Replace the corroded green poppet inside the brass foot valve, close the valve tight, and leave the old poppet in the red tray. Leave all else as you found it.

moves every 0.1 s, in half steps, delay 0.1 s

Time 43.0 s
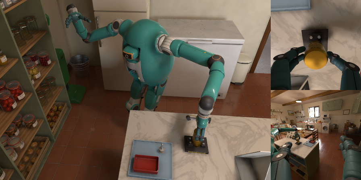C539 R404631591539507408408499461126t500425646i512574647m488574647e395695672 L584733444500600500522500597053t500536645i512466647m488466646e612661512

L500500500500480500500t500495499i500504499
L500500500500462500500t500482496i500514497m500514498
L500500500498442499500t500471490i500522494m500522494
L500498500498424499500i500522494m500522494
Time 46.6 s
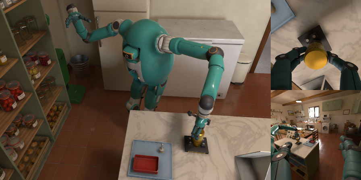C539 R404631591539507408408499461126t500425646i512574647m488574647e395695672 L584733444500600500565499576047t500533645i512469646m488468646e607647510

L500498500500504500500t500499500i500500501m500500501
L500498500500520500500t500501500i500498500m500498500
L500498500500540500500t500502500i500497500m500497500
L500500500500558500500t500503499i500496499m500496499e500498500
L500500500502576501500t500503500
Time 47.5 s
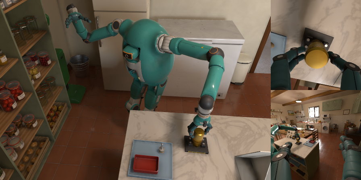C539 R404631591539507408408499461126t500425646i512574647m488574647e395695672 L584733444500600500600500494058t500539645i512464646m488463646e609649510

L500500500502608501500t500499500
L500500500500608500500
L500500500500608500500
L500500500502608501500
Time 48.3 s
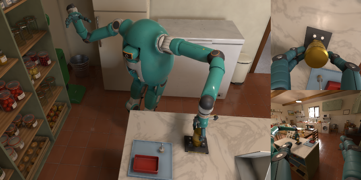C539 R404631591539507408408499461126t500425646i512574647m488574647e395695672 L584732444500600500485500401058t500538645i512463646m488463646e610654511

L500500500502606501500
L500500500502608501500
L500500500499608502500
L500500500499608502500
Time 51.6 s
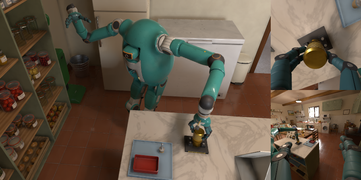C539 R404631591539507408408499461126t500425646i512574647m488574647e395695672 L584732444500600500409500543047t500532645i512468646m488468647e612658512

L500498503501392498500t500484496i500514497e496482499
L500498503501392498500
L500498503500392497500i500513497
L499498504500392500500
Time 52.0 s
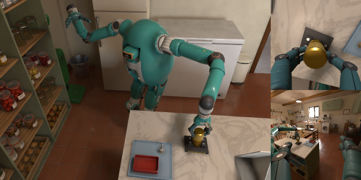C539 R404631591539507408408499461126t500425646i512574647m488574647e395695672 L585732443500600500407500462047t500532645i512468646m488468647e611655511

L499498504500392500500
L499498504500392500500
L499498504501392498500
L497498503501392498500
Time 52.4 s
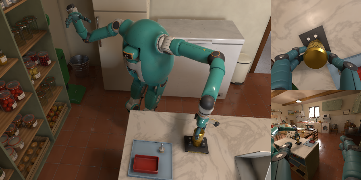C539 R404631591539507408408499461126t500425646i512574647m488574647e395695672 L585732444500600500465499406047t500533645i512468646m488468647e611654511

L497498503500392500500
L497498503500392500500
L497498503500392500500
L497498503501392498500
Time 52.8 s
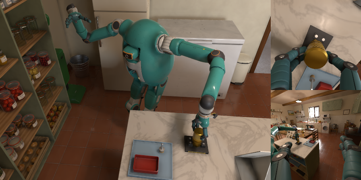C539 R404631591539507408408499461126t500425646i512574647m488574647e395695672 L585732444500600500545500411047t500533645i512468646m488469646e610652511

L496498502500392500500
L496498502500392500500e494484498
L497498500500392500500
L497498500500392500500
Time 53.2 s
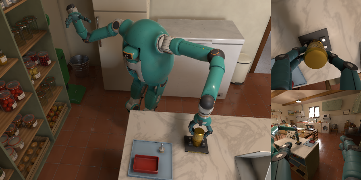C539 R405631591539507408408499461126t500425646i512574647m488574647e395695672 L585732444500600500596500473047t500533645i512469646m488469646e609649511

L497498500500392500500
L497498500500396500500
L498498499498410499500
L500498500498430499500
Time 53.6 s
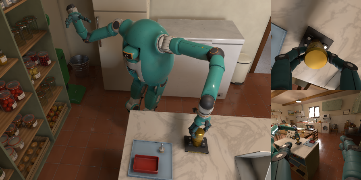C539 R404631591539507408408499461126t500425646i512574647m488574647e395695672 L585732444500600500587500550047t500533645i512469646m488469646e608648510

L500498500500450500500
L500498500500468500500
L500498500500484500500
hold
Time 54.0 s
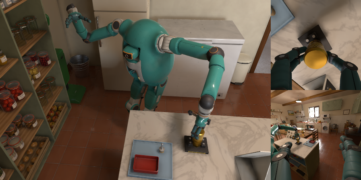C539 R404631591539507408408499461126t500425646i512574647m488574647e395695672 L585732444500600500566500575047t500533645i512469646m488469646e608647510

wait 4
L500496500
hold
hold
L500500500
hold
hold
hold
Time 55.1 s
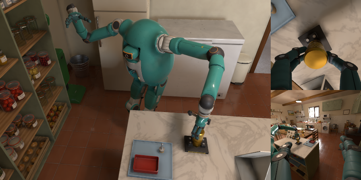C539 R404631591539507408408499461126t500425646i512574647m488574647e395695672 L585732444500600500565500576047t500533645i512469646m488469646e608647510

L500498500t500490498i500507499m500508499
L500496500500504500500t500498500i500501500m500501500
L500496500500520500500t500501500i500499500m500499500
L500498500500538500500t500502500i500498500m500498500
L500498500500558500500t500503500i500497500m500497500
L499500502502576501500t500503500i500496500m500496500
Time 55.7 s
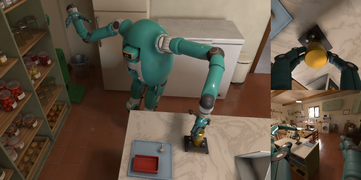C539 R404631591539507408408499461126t500425646i512574647m488574647e395695672 L585732444500600500579500561052t500536646i512467647m488466647e609648511

L500502500502590501500t500503500
L500502500500602500500
L500500500500608500500
L500500500500608500500
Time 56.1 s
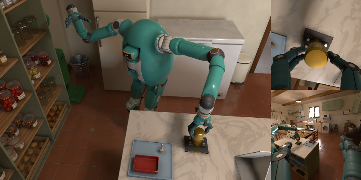C539 R404631591539507408408499461126t500425646i512574647m488574647e395695672 L584732444500600500600500494058t500538646i512463647m488463647e609651511

L500500500500608500500
L500500500502608501500i500499500e502504501
L502500501502608501500
L500500500500608500500
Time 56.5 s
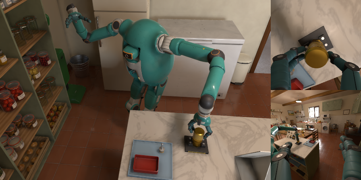C539 R404631591539507408408499461126t500425646i512574647m488574647e395695672 L584732444500600500563500422059t500539646i512463647m488463647e610652511

L500502500500608500500
L500500500500608500500
L500500500502608501500
L500500500502608501500
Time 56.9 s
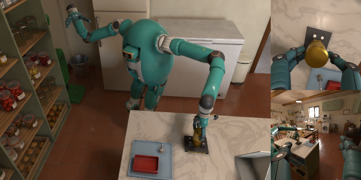C539 R404631591539507408408499461126t500425646i512574647m488574647e396695672 L585732444500600500486500401059t500539646i512463646m488463647e611655512

L500500500500608500500
L500500500500608500500
L500500500502608501500
L500500500502608501500
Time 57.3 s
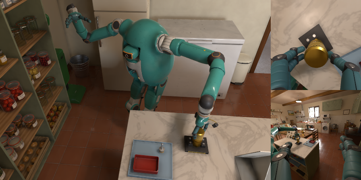C539 R404631591539507408408499461126t500425646i512574647m488574647e395695672 L585732444500600500417500444059t500539646i512463646m488463647e611657512

L500500500499608502500
L498500499500608503500
L500500500502608501500
L500500500500608500500
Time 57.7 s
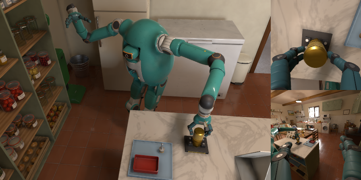C539 R404631591539507408408499461126t500425646i512574647m488574647e395695672 L584732444500600500403500523059t500539646i512463646m488463647e612659512

L500500500500608500500
L500500500502608501500
L500500500502608501500
L500500500500604500500
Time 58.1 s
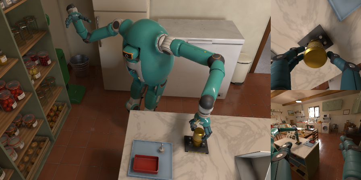C539 R404631591539507408408499461126t500425646i512574647m488574647e395695672 L585732444500600500451500587059t500539646i512463646m488463647e612660512

L500500500500590500500
L500500500502572501500
L500500500502550501500
L500502500500532500500
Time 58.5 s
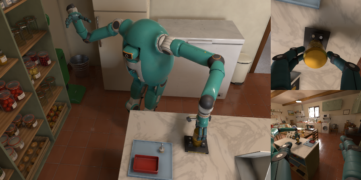C539 R404631591539507408408499461126t500425646i512574647m488574647e395695672 L585732444500600500511500599059t500539646i512463646m488463647e612661512

L500500500500516500500
hold
hold
hold
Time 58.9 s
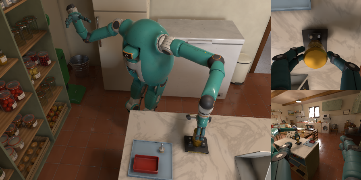C539 R404631591539507408408499461126t500425646i512574647m488574647e395695672 L585732444500600500521499598059t500539646i512463646m488463647e612661512

hold
hold
L500502500
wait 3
Lt500495500i500505500m500505500
hold
L500500500500498500500t500495500i500505500m500505500
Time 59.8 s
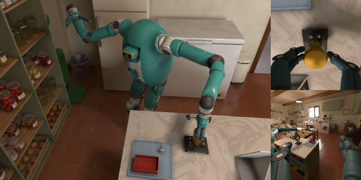C539 R404631591539507408408499461126t500425646i512574647m488574647e395695672 L585732444500600500521499598055t500537646i512465647m488465647e612661512

L500500500500494500500t500499500i500501500m500501500
L500500500500480500500t500488497i500508498m500509498
L500500500498462499500t500477493i500517496m500518496
L500500500498442499500t500471490i500522494m500523494
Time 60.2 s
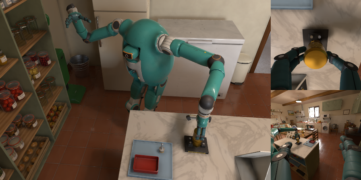C539 R404631591539507408408499461126t500425646i512574647m488574647e395695672 L585732444500600500510500599049t500533645i512467646m488467647e612661512

L500498500500426500500t500474491i500520495m500521494
L500498500500410500500t500475492m500520495
L500498500498398499500t500477493i500519496m500519495
L500498500498392499500t500478494i500518496m500518496
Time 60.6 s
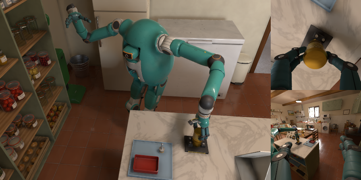C539 R404631591539507408408499461126t500425646i512574647m488574647e395695672 L584732444500600500451500587047t500532645i512468646m488468646e612660512

L500498500500390500500t500479494i500517496m500517496
L502498501500392500500t500480495i500517497
L500498503498392499500i500516497m500516496
L500498503500392497500t500481495e495484496
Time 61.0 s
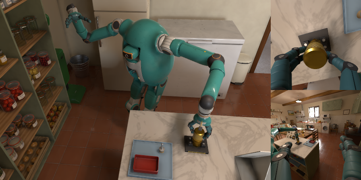C539 R404631591539507408408499461126t500425646i512574647m488574647e395695672 L584732444500600500403500523047t500532645i512468646m488468646e612658512

L500498503501392498500
L500498503500392500500i500515497m500515497
L500498503500392500500t500482496
L499498504501392498500
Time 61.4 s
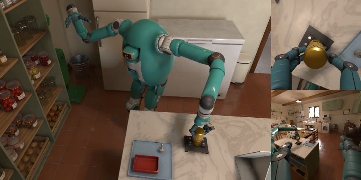C539 R404631591539507408408499461126t500425646i512574647m488574647e395695672 L585732443500600500417500444047t500532645i512468646m488468646e611656512

L499498504500392497500
L499498504498392499500
L497498503500392500500t500482496i500513497m500513497
L497498503502392501500t500483496i500512498m500512498
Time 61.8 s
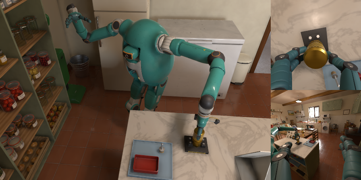C539 R404631591539507408408499461126t500425646i512574647m488574647e395695672 L585732444500600499485499401047t500533645i512469646m488469647e611654512

L497498503501392498500
L497498503501392498500m500511497
L497498503500392500500t500484496i500511497
L496498502500392500500e494484498
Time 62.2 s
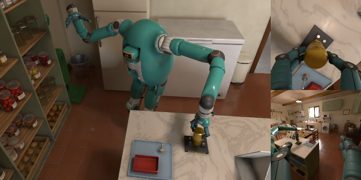C539 R404631591539507408408499461126t500425646i512574647m488574647e395695672 L585732444500600500563500422048t500533645i512469647m488469647e610653511

L497498500500392500500m500511498
L497498500500392500500
L497498500500392500500t500482496i500512498m500512498
L497498500500392500500
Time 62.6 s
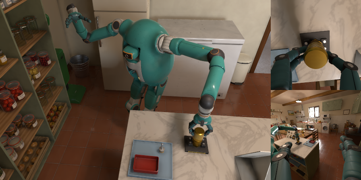C539 R404631591539507408408499461126t500425646i512574647m488574647e395695672 L585732444500600500600500493048t500534645i512469646m488469647e609650511

L499498502498396499500
L499498502498410499500
L500498500500428500500
L500498500500450500500t500484496i500512497m500512497
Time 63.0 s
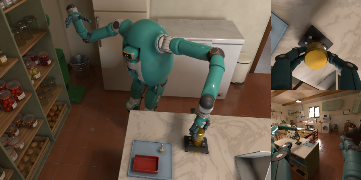C539 R404631591539507408408499461126t500425646i512574647m488574647e395695672 L585731444500600500579500561048t500533645i512468647m488469647e609648510

L500498500500468500500
L500498500500484500500
hold
hold
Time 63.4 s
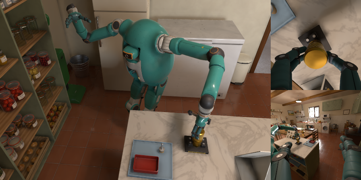C539 R404631591539507408408499461126t500425646i512574647m488574647e395695672 L585731444500600500565500576048t500533645i512468647m488469647e608648510

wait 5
Lt500492499i500506499m500506499
L499496502500504500500t500499500i500501500m500501500
L499498502500520500500t500502500i500499500m500499500
L500498500500538500500t500503500i500497500m500497500
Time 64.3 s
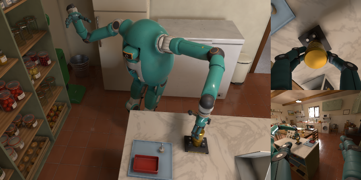C539 R404631591539507408408499461126t500425646i512574647m488574647e395695672 L585731444500600500570500572051t500535646i512467647m488467647e609648511

L500498500500558500500t500503500i500496500m500496500e500498500
L500500500500576500500t500503500i500496500m500496500
L500502500502590501500
L502502501502602501500
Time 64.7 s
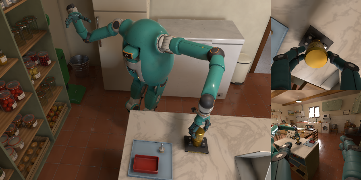C539 R404631591539507408408499461126t500425646i512574647m488574647e396695672 L584731444500600500597500524058t500538646i512463647m488463647e609649511

L500500500500608500500
L500500500500608500500
L499500502502608501500
L500500500502608501500
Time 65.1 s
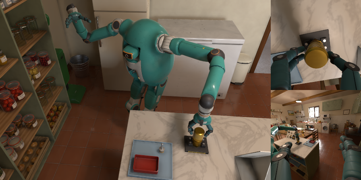C539 R404631591539507408408499461126t500425646i512574647m488574647e396695672 L584731444500600500584500445058t500538646i512463647m488463647e610652511

L500500500500608500500
L500500500500608500500
L500500500500608500500e502504501
L498500499502608501500
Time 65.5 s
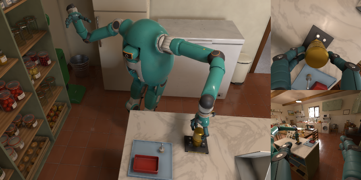C539 R404631591539507408408499461126t500425646i512574647m488574647e395695672 L585731444500600500516500401059t500539646i512463647m488463647e611654512

L498500499502608501500
L500500500499608502500
L500502500499608502500
L499500502502608501500
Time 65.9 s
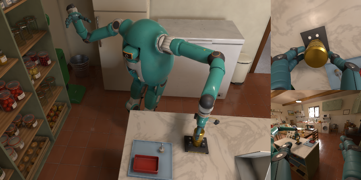C539 R404631591539507408408499461126t500425646i512574647m488574647e395695672 L584731444500600500438500421059t500539646i512463647m488463647e611656512

L500500500500608500500
L500500500500608500500
L500500500500608500500
L500500500502608501500
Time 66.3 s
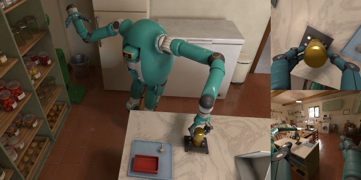C539 R404631591539507408408499461126t500425646i512574647m488574647e395695672 L584731444500600500400500492059t500539646i512463647m488463647e612658512

L500500500502608501500
L500500500500608500500
L500500500500608500500
L500500500502608501500
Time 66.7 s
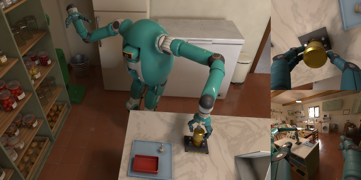C539 R404631591539507408408499461126t500425646i512574647m488574647e395695672 L584731444500600500427500568059t500539646i512463647m488463647e612659512

L500500500502608501500
L500500500500606500500
L500500500500590500500
L500500500502570501500
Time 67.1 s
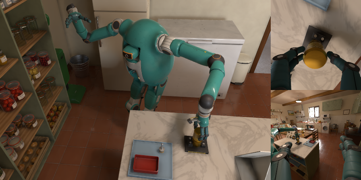C539 R404631591539507408408499461126t500425646i512574647m488574647e395695672 L584731444500600500495500600059t500539646i512463647m488463647e612660512

L500500500502550501500
L500500500500532500500
L500500500500516500500
hold
